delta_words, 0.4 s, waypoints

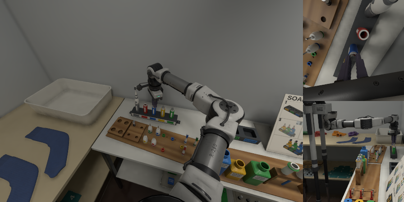R 18 514 569, 0 100 1, -35 0 94, 12. Base. Camera 1428, 0 65 76, 100 0 0

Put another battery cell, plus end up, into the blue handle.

R right 0 tipaway 0 open 13 B500500500
